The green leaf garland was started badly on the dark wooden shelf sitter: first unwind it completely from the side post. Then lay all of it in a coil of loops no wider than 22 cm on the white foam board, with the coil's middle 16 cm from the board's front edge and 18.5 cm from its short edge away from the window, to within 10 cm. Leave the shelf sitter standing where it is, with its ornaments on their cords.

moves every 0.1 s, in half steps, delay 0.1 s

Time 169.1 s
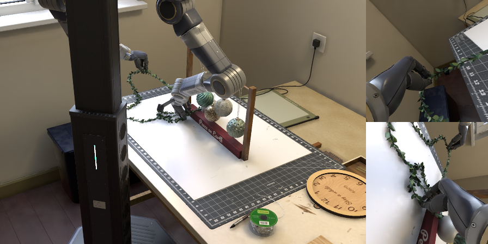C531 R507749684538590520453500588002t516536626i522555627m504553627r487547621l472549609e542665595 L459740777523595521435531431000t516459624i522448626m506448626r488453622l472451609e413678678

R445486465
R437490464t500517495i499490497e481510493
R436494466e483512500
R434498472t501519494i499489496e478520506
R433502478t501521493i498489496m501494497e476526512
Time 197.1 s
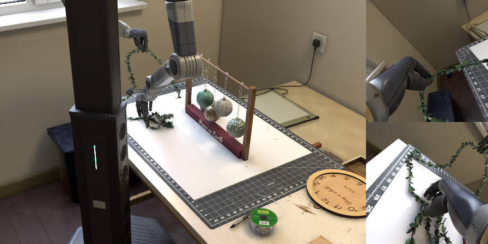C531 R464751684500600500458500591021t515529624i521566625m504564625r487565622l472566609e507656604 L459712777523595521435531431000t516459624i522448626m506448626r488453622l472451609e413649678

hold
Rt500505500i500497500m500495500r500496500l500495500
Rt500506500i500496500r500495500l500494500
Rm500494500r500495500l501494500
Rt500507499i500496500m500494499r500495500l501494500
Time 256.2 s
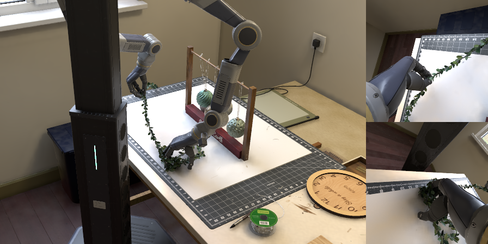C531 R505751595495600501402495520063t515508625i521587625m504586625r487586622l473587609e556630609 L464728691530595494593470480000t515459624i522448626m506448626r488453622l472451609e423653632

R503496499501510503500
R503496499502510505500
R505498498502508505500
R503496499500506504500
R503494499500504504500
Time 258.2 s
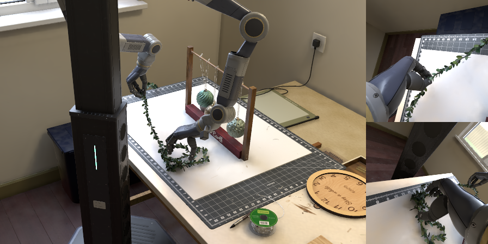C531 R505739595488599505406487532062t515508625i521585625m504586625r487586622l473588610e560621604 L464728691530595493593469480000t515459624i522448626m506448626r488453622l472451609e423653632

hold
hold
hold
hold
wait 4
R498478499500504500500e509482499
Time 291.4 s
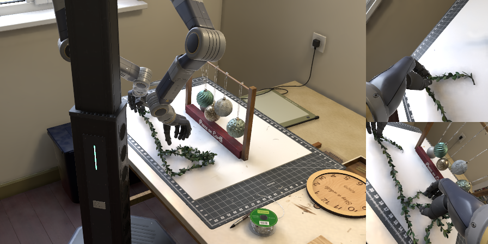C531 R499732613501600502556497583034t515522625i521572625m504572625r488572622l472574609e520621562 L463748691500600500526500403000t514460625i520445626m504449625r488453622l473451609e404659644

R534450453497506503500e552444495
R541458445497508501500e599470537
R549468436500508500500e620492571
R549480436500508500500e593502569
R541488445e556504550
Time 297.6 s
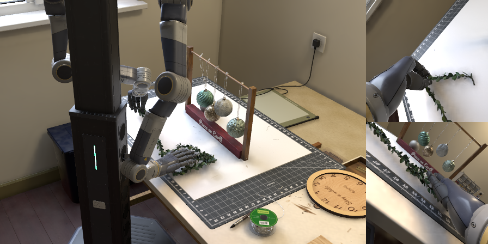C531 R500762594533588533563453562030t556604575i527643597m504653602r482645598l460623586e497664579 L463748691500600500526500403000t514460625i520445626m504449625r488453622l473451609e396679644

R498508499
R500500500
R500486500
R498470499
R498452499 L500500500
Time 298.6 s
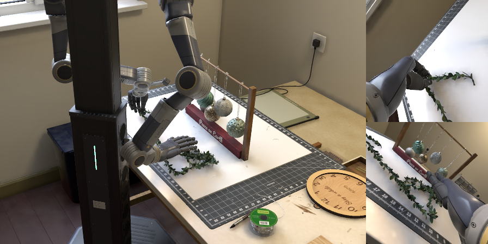C531 R500745594533589532563454562030t556604575i527643597m504653602r482645598l460623586e513656572 L463748691500600500526500403000t514460625i520445626m504449625r488453622l473451609e396679644

R499482502
hold
hold
hold
hold
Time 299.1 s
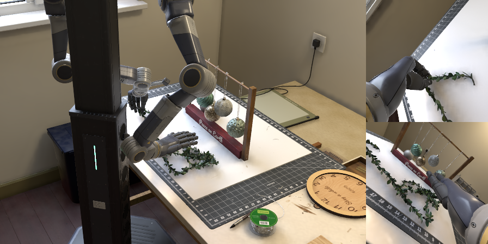C531 R500742594533588533563453562030t556604575i527643597m504653602r482645598l460623586e516654570 L463748691500600500526500403000t514460625i520445626m504449625r488453622l473451609e396679644

R500498500499500502500
R506484502490500509500
R515468506482500519500
R520460508478500523500e591452508
R520458508478500523500e588452517
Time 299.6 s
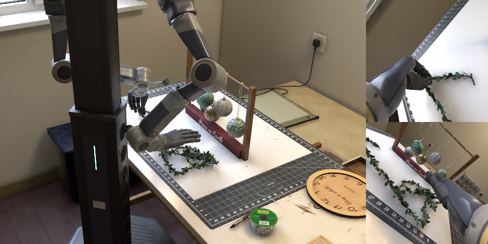C531 R502737595524594524567466566030t556604575i527643597m504653602r482645598l460623586e525649570 L463748691500600500526500403000t514460625i520445626m504449625r488453622l473451609e396679644

R519460507479500522500e580450521
R518462509479500522500e579458535
R516462508479500522500e578466552
R514466508482500519500e570474558
R507480505489500511500e539486537
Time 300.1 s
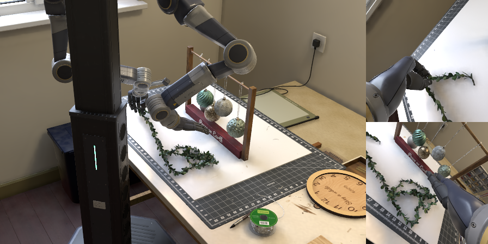C531 R507727596503600503571496570030t556604575i527643597m504653602r482645598l460623586e548637579 L463748691500600500526500403000t514460625i520445626m504449625r488453622l473451609e396679644

hold
R498498499
hold
hold
Rt510493504i499495506m500498502
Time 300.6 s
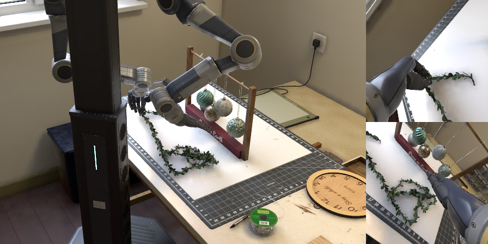C531 R507725596500600500571500570030t556604575i527643597m504653602r482645598l460623586e553635583 L463748691500600500526500403000t514460625i520445626m504449625r488453622l473451609e396679644

Rt522468520i497484516m500487511r501494506l501499501
Rt514437538i495475521m500470519r503486513l504496505
Rt481414545i495468521m500467517r504473519l508490511
Rt442412531m500468512r504470517l509488512
Rt449443513i499486506m500480505r503478511l508486511
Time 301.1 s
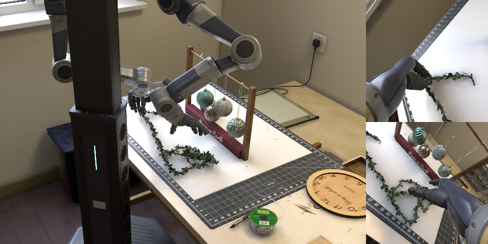C531 R507725596500600500571500570070t564533619i522614621m504622622r485625614l465617593e553635583 L463748691500600500526500403000t514460625i520445626m504449625r488453622l473451609e396679644

Rt465469499r502487505l505491507
hold
Rt493495498
Rl501499501
R492502503502502501500t498511501i500488501m500493500r500493500l501495503 L498492499
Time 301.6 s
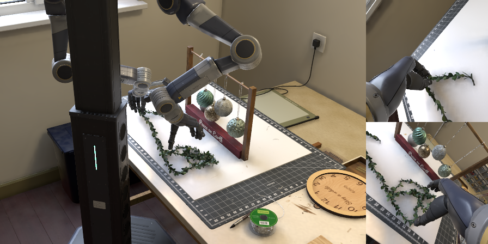C531 R507725596500600500571500570096t516488623i521605624m504607625r488607622l472605602e553635583 L463748691500600500526500403000t514460625i520445626m504449625r488453622l473451609e396679644

R480510513507508503500t499518501i500483501m500487500r500488500l500491505e490530509 L500474496506500500500
R468514522511512504500i500484501m500487500r500488500l500491504e480546513 L500460494510500502500
R464516525514514503500t500513500i500486500m500487500r500488500l500491504e472542500 L498454493510500502500
R464516525514516503500t500514500i500486500m500488500r500488500l501491503e466534489 L498454493510500502500
R464516525514516503500t500515500i500487500m500488500r500488500l500488502 L498454493511500504500
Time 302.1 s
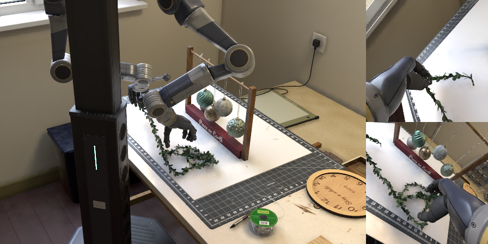C531 R501729602497600510578496563064t515508624i521584625m504590625r488591622l472594607e549642584 L464739690499600507526507404000t514460625i520445626m504449625r488453622l473451609e395679645

R464516525513514505500t500512500i500490500m500488500r500488500l500485501 L500454494511500504500
R464516525513514505500t500503500i500496500m500488500r500488500l500488500 L502454494510500502500
R466516525514514503500t500501500i500497500m500494500r500494500l500496500e458522481 L502456494510500502500
R466516525514514503500t500501500m500495500r500495500l500496500 L500458494510500502500
R471512519511512504500t500502500m500497500r500497500 L500464494507500503500
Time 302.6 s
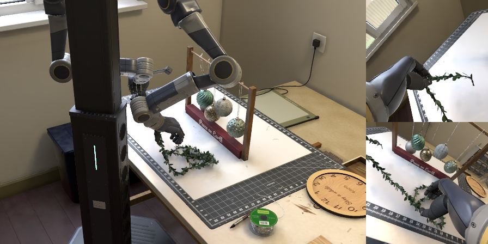C531 R491733609496597523586492550038t515520624i521572625m504574625r488575622l472577609e538650580 L464727689496598517525518405000t514460625i520445626m504449625r488453622l473451609e395679645

R485506511i500499500m500499500 L499482497506500502500
Rm500499500
Rt500504500i500498500m500499500
Rt500501500i500500501
Rt500506499i500498500
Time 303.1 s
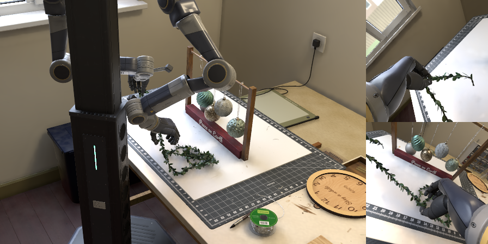C531 R489735612495596527588491547034t515522624i521571625m504572625r488572622l472574609e534653579 L464723688495598520525521406000t514460625i520445626m504449625r488453622l473451609e395679645

Rt500499500i500501500
hold
R498500499
R497500497
L498498499
hold
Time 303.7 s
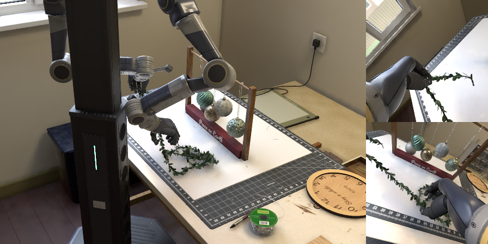C531 R488735611495596527588491547033t515523624i521571625m504571625r488572622l472574609e534653579 L464723688495598520525521406000t514460625i520445626m504449625r488453622l473451609e395679645

hold
R497516501
R497534501
R497538501
R499534502e489516511
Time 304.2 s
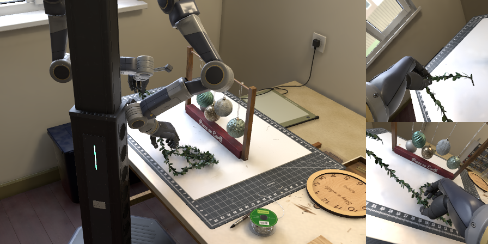C531 R488740611495596527588491547033t515523624i521571625m504571625r488572622l472574609e532654579 L464723688495598520525521406000t514460625i520445626m504449625r488453622l473451609e395679645

R500526500
R498518499
R498508499
hold
hold
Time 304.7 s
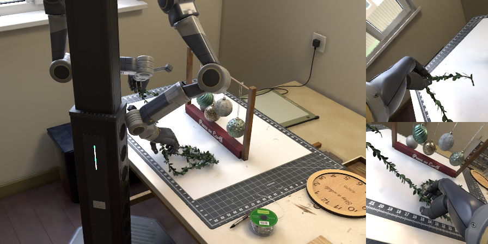C531 R488745611495596527588491547033t515523624i521571625m504571625r488572622l472574609e530657581 L464723688495598520525521406000t514460625i520445626m504449625r488453622l473451609e395679645

R500504500
R502510501t500504500i500496500m500496500r500496500l500496500
Ri500495500r500495500l500495500
Rt500504500i500495500m500496500r500495500l500495500
Rt500504500i500495500m500496500r500495500l500495500
Ri500495500m500496500r500495500l500495500
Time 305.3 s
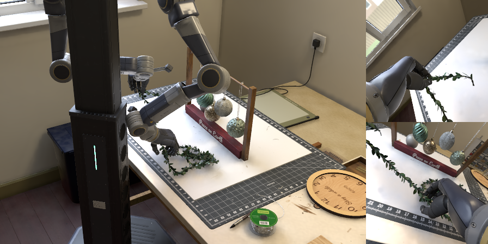C531 R489746611495596527588491547026t515526624i521567625m504567625r488568622l472570609e529657581 L464723688495598520525521406000t514460625i520445626m504449625r488453622l473451609e395679645

Rt500504500i500495500m500496500r500495500l500495500
Rt500504500i500495500m500495500r500495500l501495500
Rt500504500i500495500m500496500r500495500l501495500
Rt500504500i500495500m500495500r500495500l500495500
Rt500504500i500495500m500495500r500495500l500495500
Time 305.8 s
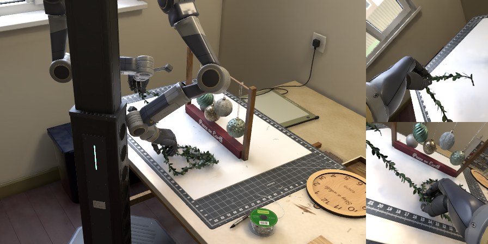C531 R489746611495596527588491547013t515532624i521559626m504561625r488560622l473562609e530657581 L464723688495598520525521406000t514460625i520445626m504449625r488453622l473451609e395679645

Rt500504500i500494500m500495500r500495500l500495500
Rt500504500i500494500m500495500r500495500l500495500
Rt500504500m500495500r500495500l500495500
Rt499504500i500495499m500495500r500495500l500495500
Rt499504500i500495499m500495500r500495500l500495500
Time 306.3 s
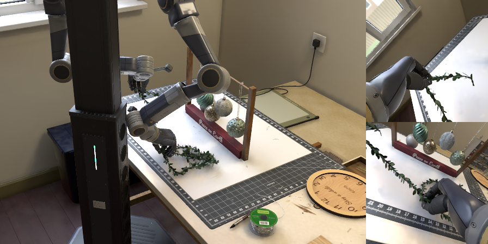C531 R489746611495596527588491547000t516537624i521552626m504553625r488553622l472554609e530657581 L464723688495598520525521406000t514460625i520445626m504449625r488453622l473451609e395679645

Rt500505500m500495500r500496500
Rt500506500l501497500
Rt500507499
Rt501508497i499496498m500499499
Rt501515494i499491496m500496498
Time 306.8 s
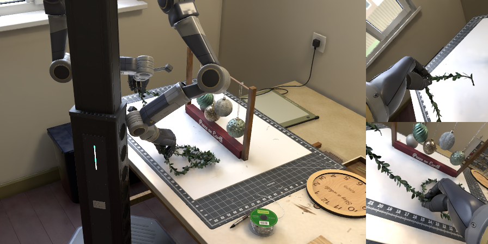C531 R489746611495596527588491547000t515539626i522550625m504548626r488547622l472549610e530657581 L464723688495598520525521406000t514460625i520445626m504449625r488453622l473451609e395679645

Rt502522491i498487495m500495497
Rt503524491i498487495m500495497
hold
hold
hold
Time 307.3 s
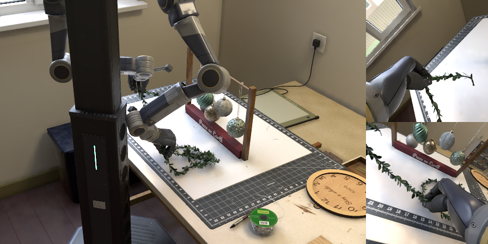C531 R489746611495596527588491547000t514540625i518549625m504546624r488547622l473549610e530657581 L464723688495598520525521406000t514460625i520445626m504449625r488453622l473451609e395679645

hold
hold
L492518503494500498500
L487536506488500497500
L484542507488500497500
L487540506489500496500
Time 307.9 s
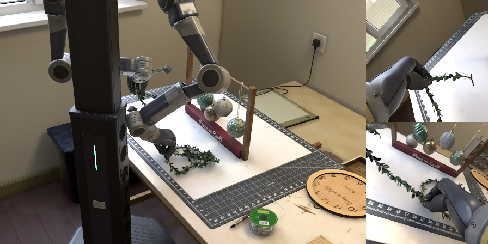C531 R489746611495596527588491547000t514540625i517549625m504546624r488547622l473549609e530657581 L463727689496599516525517405000t514460625i520445626m504449625r488453622l473451609e394679645

L487540506487500495500
L488542504486500497500
L490542505486500497500
L492538503487500495500m500506497l500499500
L495522502491500496500t502487495i501506497m500498499r499492501l497492502
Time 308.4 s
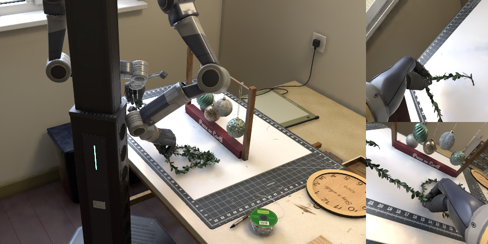C531 R489746611495596527588491547000t514540625i517549625m504546624r488547622l473549609e529657581 L460739689499600504526504403000t514461625i520445626m504449625r488453622l473451609e391679645

Lt501509499i501489500m500488500r499479502l497478502
L497500501t500524500i501479500m500476501r499469502l500471501
Lt500527499i500481499m500480500r500477500
Li500484499m500485500r501489498
Lt500508499m500491499r501495498l501494498
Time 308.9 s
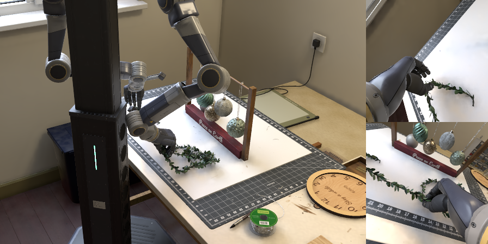C531 R489746611495596527588491547000t514540625i517549625m504546624r488547622l473549609e529657581 L459742690501600500526500403026t515473625i521431626m504433626r487429624l470427611e390679645

Li500496500m500494500
Lt500500501
hold
hold
hold
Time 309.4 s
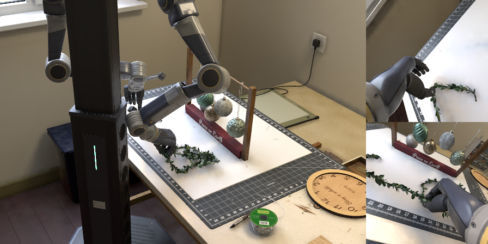C531 R489746611495596527588491547000t514540625i517549625m504546624r488547622l473549609e530657581 L459742690501600500526500403051t515486624i521421625m504421625r488420622l472418609e390679645

hold
R500496500 L502490494498492499500
R500494500 L503480488496484499500
R498492499 L508474473494474498500
R499490497 L516472455493466497500
R501488498 L522474438493464497500
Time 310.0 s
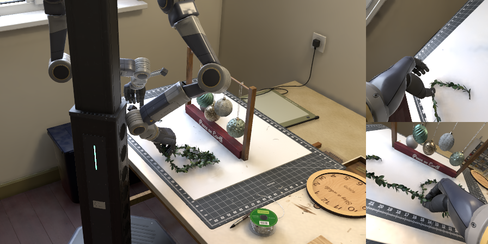C531 R488745611495596527588491547000t514540625i517549625m504546624r488547622l473549609e530657581 L461737685502600497540496409051t515486625i521421625m504421625r488420622l472418609e393679645

R500488500 L525480426491464496500
R497490501 L526486422491464494500
R498490499 L528492423491464494500
R498490499 L527498427491466494500
R497492501 L525500432493466495500e539494479
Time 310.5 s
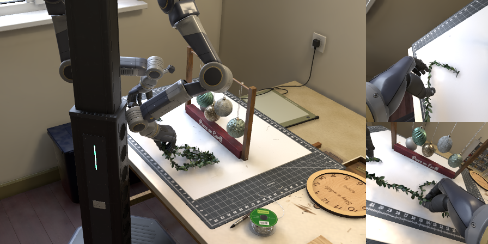C531 R489742611495596527588491547000t514540625i517549625m504546624r488547622l473549609e531655580 L469733664509599491569487429051t515486625i521421625m504421625r488420622l472418609e404679643

L522500444494464493500
L516500459495466496500
L508500480498480499500
L500500496498494499500
hold
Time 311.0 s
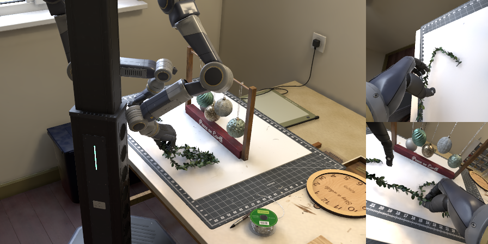C531 R489741611495596527588491547000t514540625i517549625m504546624r488547622l473549609e531655580 L474733653515599491584483449051t515486625i521421625m504421625r488420622l472418609e413677639

hold
hold
hold
L488500493497488507500
L477504487492474516500
L477512489490470520500
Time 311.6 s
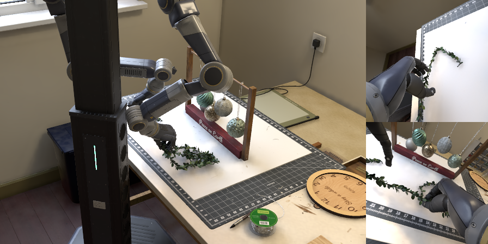C531 R489741611495596527588491547000t514540625i517549625m504546624r488547622l473549609e531655580 L472733653513599490587484453051t515486625i521421625m504421625r488420622l472418609e413677639

L480520490488474519500
L487528495491484512500
L494532498
L496530500
L497524501
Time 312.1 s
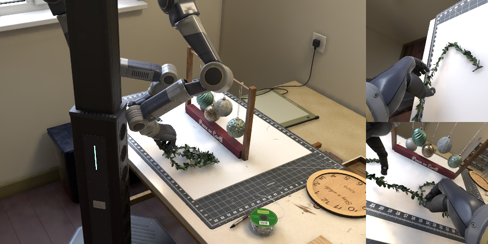C531 R489741611495596527588491547000t514540625i517549625m504546624r488547622l473549609e531655580 L468740650502599484595493471051t515486625i521421625m504421625r488420622l472418609e418675638

L498514499
hold
hold
hold
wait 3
L499500504
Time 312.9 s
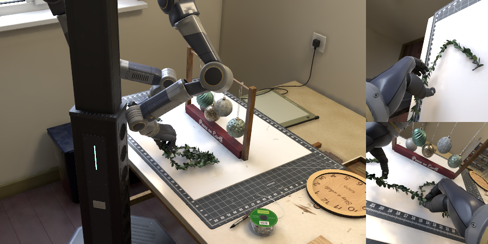C531 R489741611495596527588491547000t514540625i517549625m504546624r488547622l473549609e531655580 L468743650503599484595493471051t515486625i521421625m504421625r488420622l472418609e418675638

hold
hold
L498498499
hold
hold
L497498501
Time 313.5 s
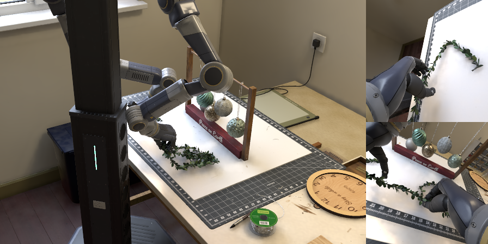C531 R489741611495596527588491547000t514540625i517549625m504546624r488547622l473549609e531655580 L468743650503599484595493471051t515486625i521421625m504421625r488420622l472418609e418675638

Lt500494500i500505500m500505500r500505500l500507500
hold
Lt500494500i500505500m500505500r500505500l500507500
Lt500495500i500505500m500505500r500505500l500506500
Lt500495500i500505500m500505500r500505500l500506500
